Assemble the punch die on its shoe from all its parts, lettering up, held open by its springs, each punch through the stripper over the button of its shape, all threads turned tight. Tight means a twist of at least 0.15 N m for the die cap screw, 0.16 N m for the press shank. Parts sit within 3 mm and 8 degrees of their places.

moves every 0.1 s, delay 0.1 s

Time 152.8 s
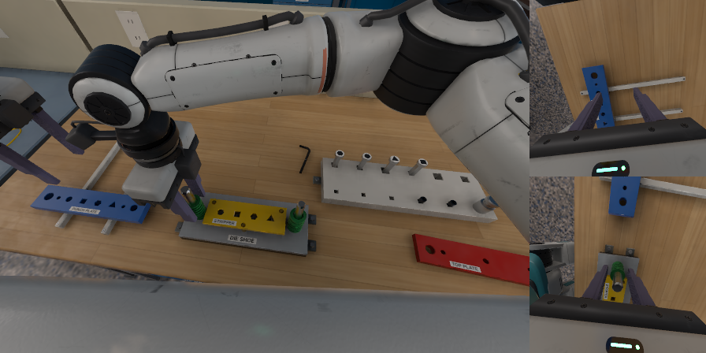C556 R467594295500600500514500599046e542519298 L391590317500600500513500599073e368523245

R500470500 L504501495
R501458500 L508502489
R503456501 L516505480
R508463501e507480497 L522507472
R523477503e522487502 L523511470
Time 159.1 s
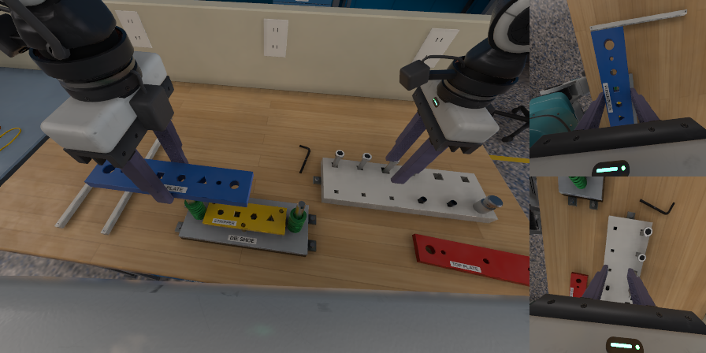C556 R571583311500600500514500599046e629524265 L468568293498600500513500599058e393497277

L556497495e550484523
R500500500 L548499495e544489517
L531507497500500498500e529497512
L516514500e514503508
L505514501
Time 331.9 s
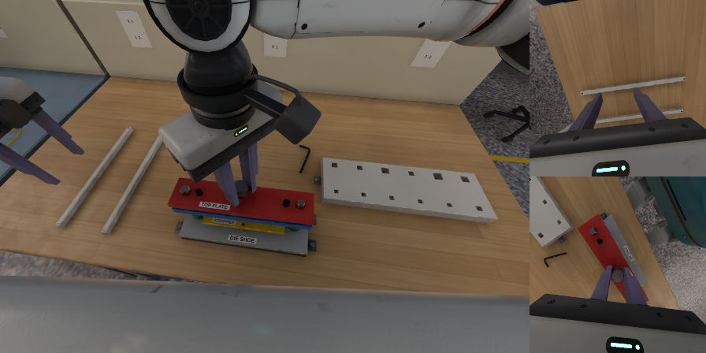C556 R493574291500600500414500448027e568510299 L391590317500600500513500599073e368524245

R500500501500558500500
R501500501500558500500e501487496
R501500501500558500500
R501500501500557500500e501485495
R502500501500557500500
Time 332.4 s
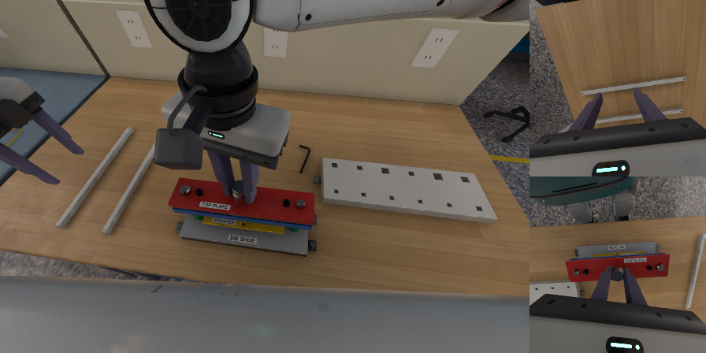C556 R493574291499600499415500553027e568503297 L391590317500600500513500599073e368524245

R502500501500558500500e500485494
R503500500500558499500
R503500500500558499500e499483492
R503500500500558499500
R503500499500557499500e498482491
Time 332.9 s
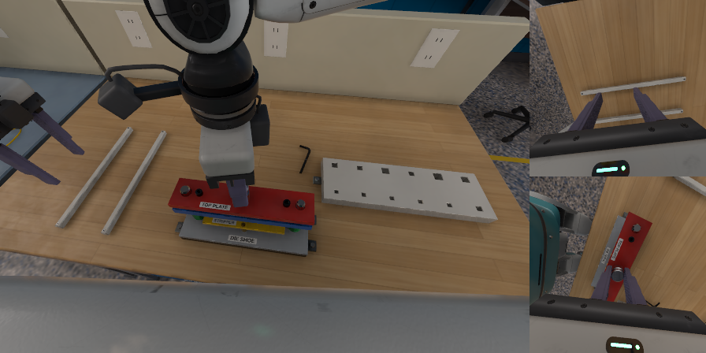C556 R493574291499600500509500600027e568494293 L391590317500600500513500599073e368524245

R503500499500557500500
R503500498500558500500e496481489
R503500498499558499500
R503500498499557499500e494481487
R502500497499557500500
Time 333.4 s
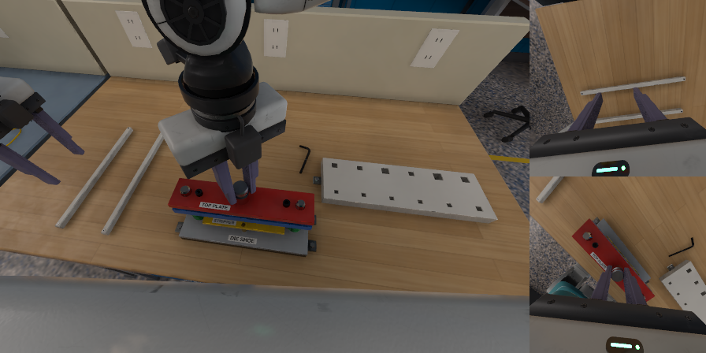C556 R493574292499600501589500547027e566487288 L391590317500600500513500599073e368524245

R502500497499558500500e491480485
R502500497499558500500
R501500497499557500500e489481483
R501500497499553500510
R500500497500536500508
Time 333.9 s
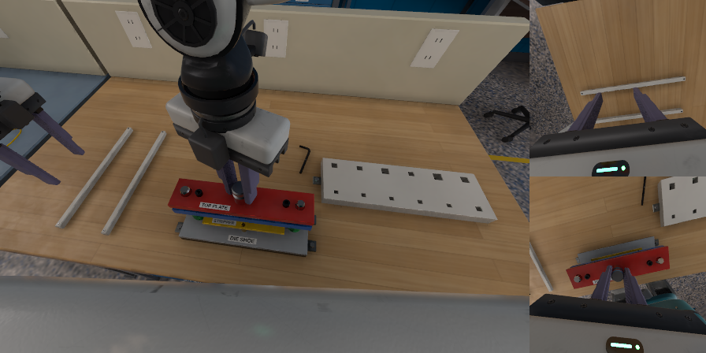C556 R493575292500600501576500435027e559474278 L391590317500600500513500599073e368524245

R500500498500513500500
R500500498499481500500
R500500499499454500500e510514514
R500500500500444500500
R500500500500443500500
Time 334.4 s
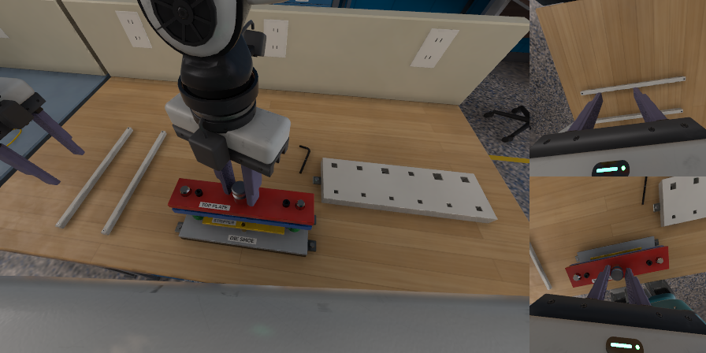C556 R493574291500600501596500474035e562478282 L391590317500600500513500599073e368524245

R500500500500442500500e510519516
R500501500500442500500
R500500500500443500500e506518512
R500500500500443500500
R500500500500442500500e504518511
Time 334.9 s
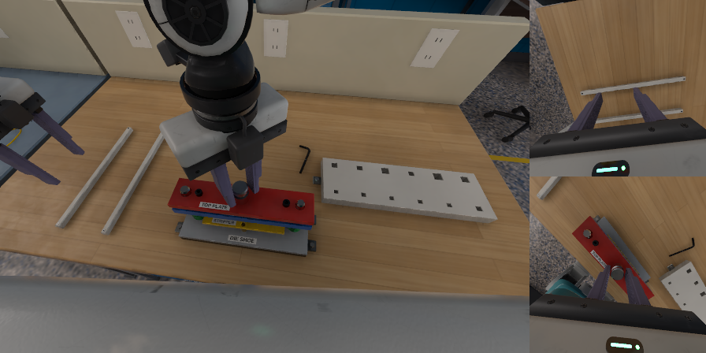C556 R493574291499600500567500574035e567489290 L391590317500600500513500599073e368524245

R500500500500442500500
R500500500500443500500e502517509
R500501500500443500500
R500500500501443500500e501515507
R500500500501443500500
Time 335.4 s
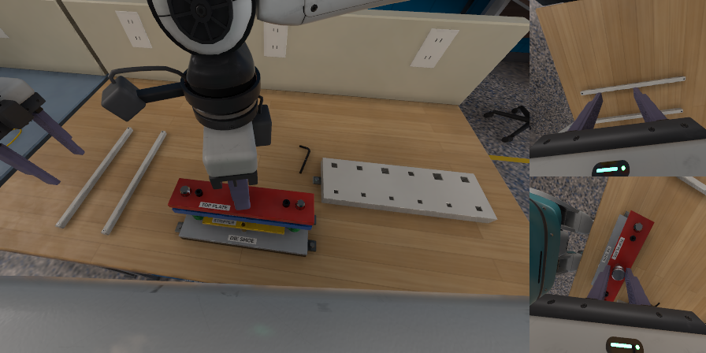C556 R493575291499600500465500593035e568499295 L391590317500600500513500599073e368524245

R500500500500442500500e500513505
R500500500500442500500
R500500500500443500500
R500500500500443500500e498512504
R499500500500442500500
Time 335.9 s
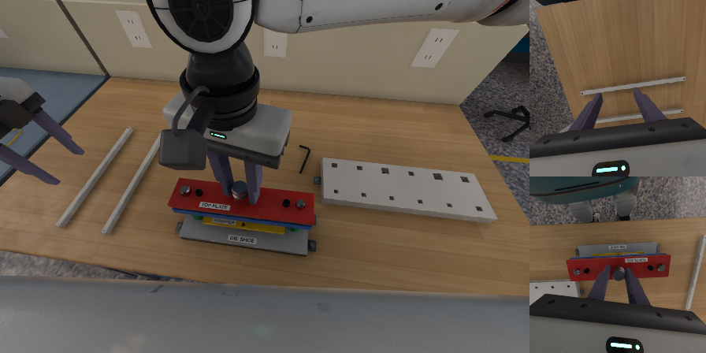C556 R493574291500600499402500522035e568506298 L391590317500600500513500599073e368524245

R499500500500442500500
R500501500500443500500e499510503
R501501500500443500500
R500500500500442500500
R500500500500446500487e499508502
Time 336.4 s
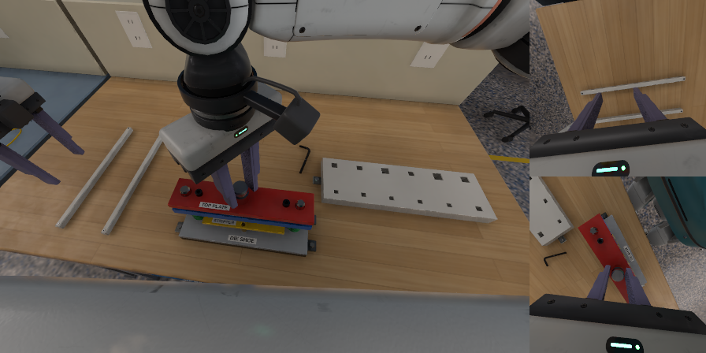C556 R493575291501600500446500416035e567513300 L391590317500600500513500599073e368524245

R500500500500464501500
R500500500500483500500
R500500500
hold
hold
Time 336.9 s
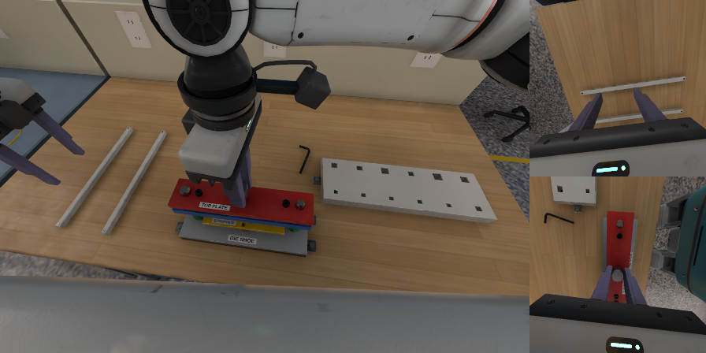C556 R493575291501600500478500403027e567515300 L391590317500600500513500599073e368524245

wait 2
R500500500500524500500
R500500500500549500500e501492498
R500500500500557500500
R500500500500557500500e501488497
R500500500500558500500
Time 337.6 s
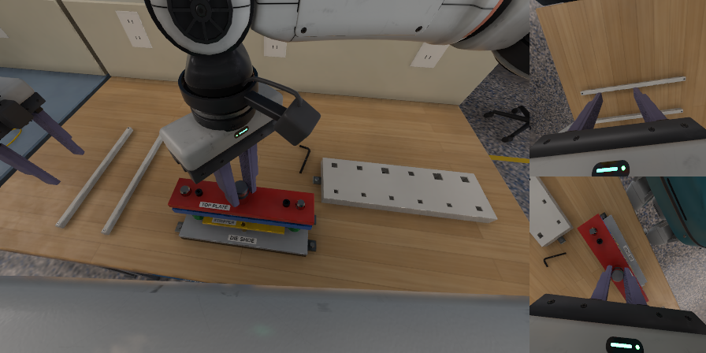C556 R493575291500600499414500448027e568511299 L391590317500600500513500599073e368524245

R500500501500558500500
R501500501500558500500e501487496
R501500501500558500500
R501500501500557499500e500485495
R502500501500557499500
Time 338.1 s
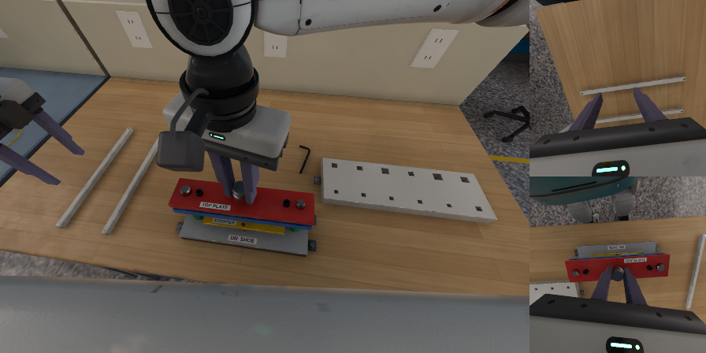C556 R493575291499600499410500544027e568506298 L391590317500600500513500599073e368524245

R502500500500558499500e500485494
R502500500500558499500
R502500500500558500500e499484493
R503500500500558500500
R503500499500557499500e498482491
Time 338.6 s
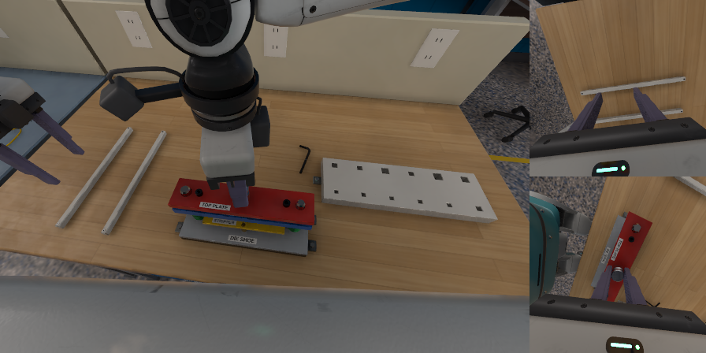C556 R493575291499600500510500600027e568496294 L391590317500600500513500599073e368524245

R503500499499557499500
R503500499499558499500e496481489
R503500498499558499500
R502500498499557500500e494481488
R502500498499557500500
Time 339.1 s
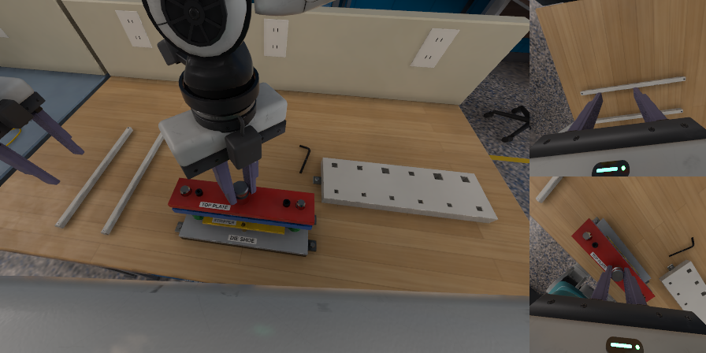C556 R493575292499600501593500537027e565485287 L391590317500600500513500599073e368524245

R502500498499557500500e492481486
R501500497499558500500
R501500497500558500500
R501500498499554500510e488482482
R500500498499536500508
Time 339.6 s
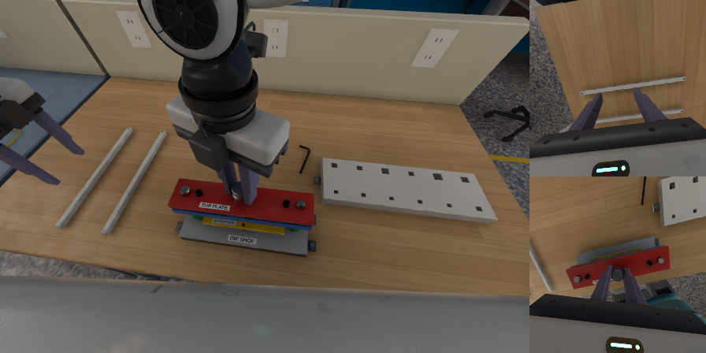C556 R493575292500600500576500435027e560475279 L391590317500600500513500599073e368524245

R500500498500512500500
R500500498500480500500
R500500500500455500500
R500500500500444500500e511519517
R500500500500442500500
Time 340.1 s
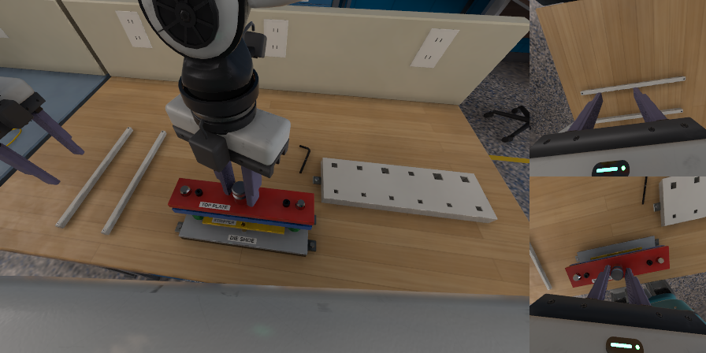C556 R493575291500600500596500474035e563479283 L391590317500600500513500599073e368524245

R500500500500443500500e508518515
R500500501500443500500
R500500500500443500500
R500501500500443500500e505518511
R501500500501442500500
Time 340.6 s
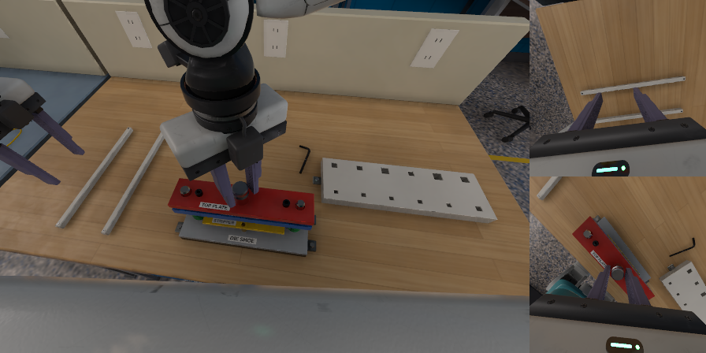C556 R493575291499600500567501574035e567490291 L391590317500600500513500599073e368524245

R500500500501442500500e503516508
R500500500500443499500
R500500500500443499500e501516508
R500500500500442500500
R500500500500442500500e501514506
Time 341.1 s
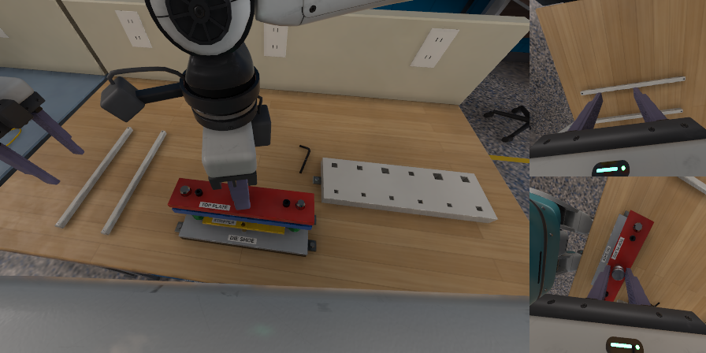C556 R493575291500600500464500593035e568500295 L391590317500600500513500599073e368524245

R500501500500443500500
R499501500500443500500e500513505
R500500500500442500500
R500500500500442500500
R500500500500443500500e499510503
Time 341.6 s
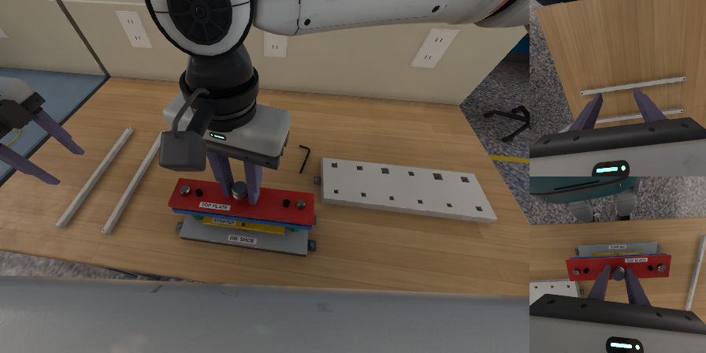C556 R493575291500600499401500510035e568508298 L391590317500600500513500599073e368524245

R500500500500443500500
R500500500500442500500
R500500500500442500500e500511503
R500500500500443501500
R500500499500446500465e500508502
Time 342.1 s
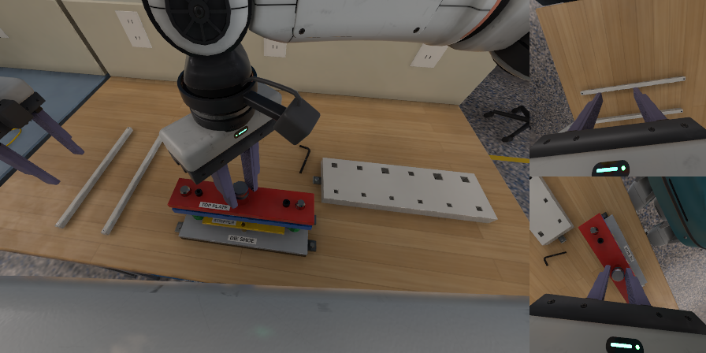C556 R493575291500600500446500416035e567514300 L391590317500600500513500599073e368524245

R500500500500464500500
R500500500500484500500
R500500500500495500500
R500500500
hold
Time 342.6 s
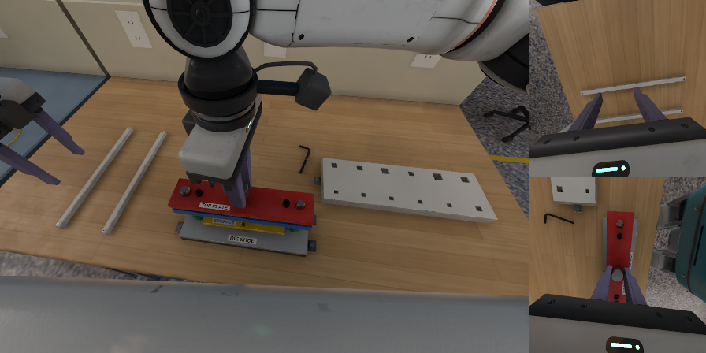C556 R493575291501600500478500403027e567515300 L391590317500600500513500599073e368524245

hold
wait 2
R500500500500523500500
R500500500500546500500e501491498
R500500500500553500500
R500500500500553500500
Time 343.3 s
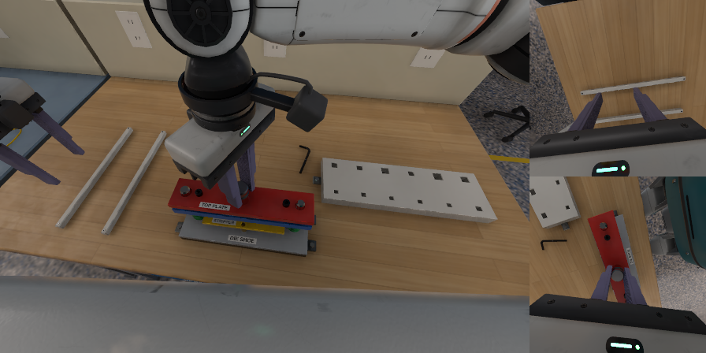C556 R493575291500600500430500428027e568512300 L391590317500600500513500599073e368524245

R500500500500553500500e501489497
R500500500500554500500
R501500501500554500500
R501500501500554500500e501487496
R501500501500554500500
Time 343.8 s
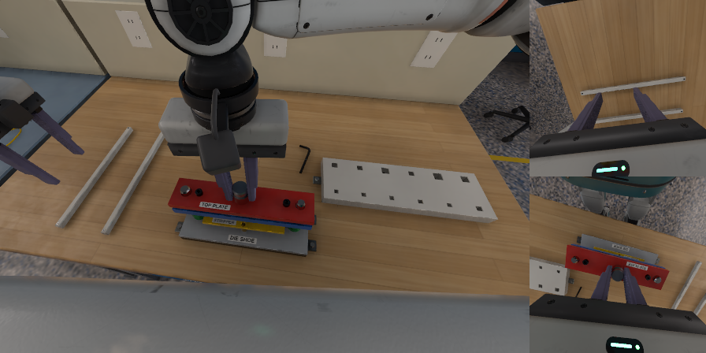C556 R493575291500600499403500522027e568506298 L391590317500600500513500599073e368524245

R501500501500554500500
R502500501500553500500e500486495
R502500500500553500500
R502500500500554500500
R502500500500554500500e499485493
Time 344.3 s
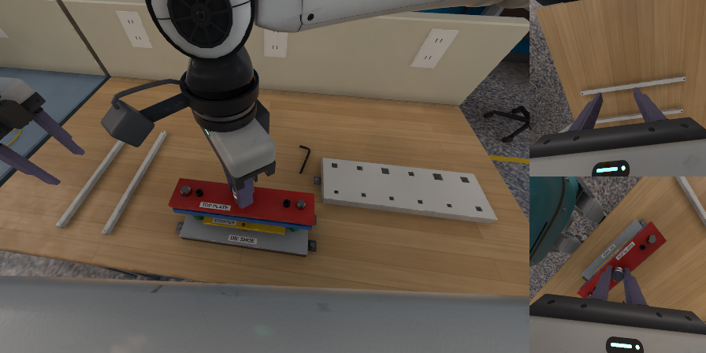C556 R493575291499600500469500595027e568500295 L391590317500600500513500599073e368524245

R502500500500554500500
R503500499500554500500e499484492
R503500499500553500500
R502500499500553500500e497483491
R502500499500554500500
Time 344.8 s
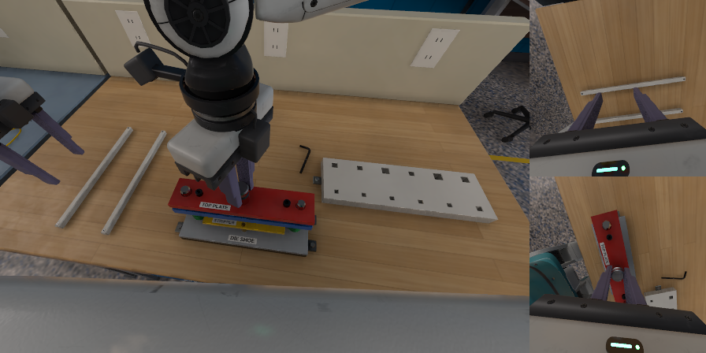C556 R493575292499600500565500576027e567491291 L391590317500600500513500599073e368524245

R502500498500554500500e495482489
R502500498500554500500
R502500498499554500500e493481487
R500500500500493500500
hold
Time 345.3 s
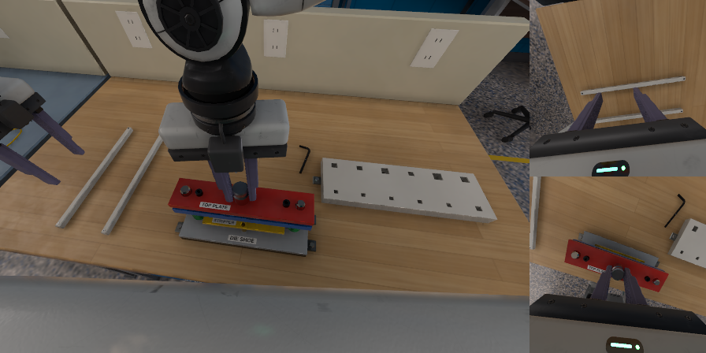C556 R493575291500600501598500521027e565485288 L391590317500600500513500599073e368524246

hold
hold
hold
R500500501500514500500
R500500501500529500500
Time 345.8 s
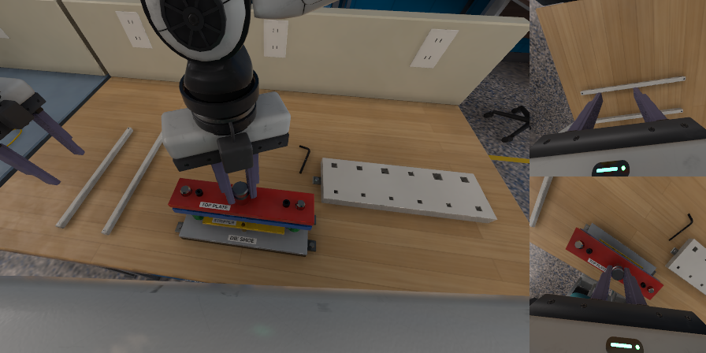C556 R493575291500600500597500523027e565486288 L391590317500600500513500599073e368524245

R500501501500534500500e495488491
R500500502500535500500
R500500501500536500500
R500500500500534500500
R500500500500522500500
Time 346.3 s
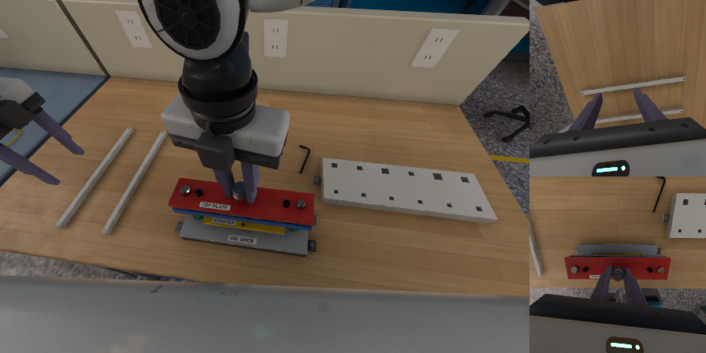C556 R493575292500600501592500462028e562480283 L391590317500600500513500599073e368524245

hold
hold
R500500500500502500515
hold
hold
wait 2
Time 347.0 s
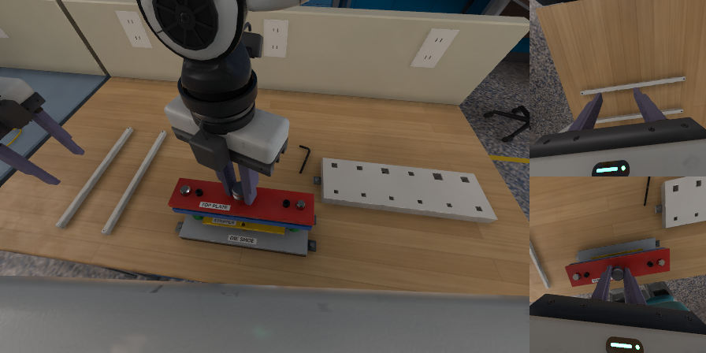C556 R493575291500600501590500456030e562479283 L391590317500600500513500599073e368524245

hold
hold
hold
R500494500e501496496
R501486500e503494494
R503476500e508492493
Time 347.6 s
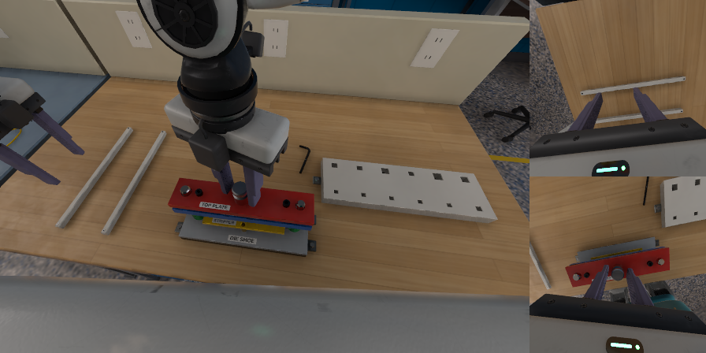C556 R493574291500600501589500455042e562479282 L391590317500600500513500599073e368524245

R507471501500502500500e513491492
R520477503500506500500e522492491
R534487506500509500500e532494490
R546492508499512500500e541496488
R553494509499515500500e546498485
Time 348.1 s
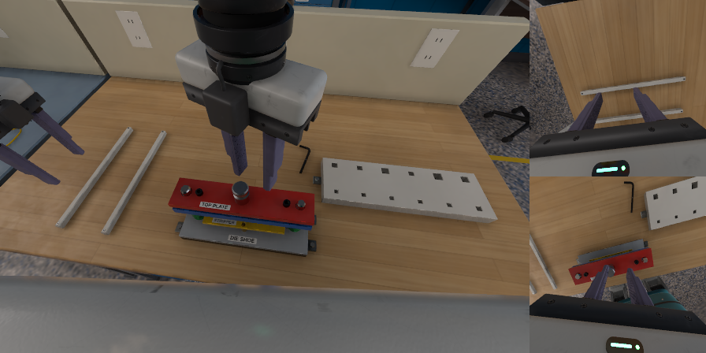C556 R504562294500600501584501445042e578474276 L391590317500600500513500599073e368524245

R556496509500515500500e547501482
R556497509500515499500e546504480
R556498510500516499500e543507479
R557501510500516499500e541510478
R557503510500515499500e541517480
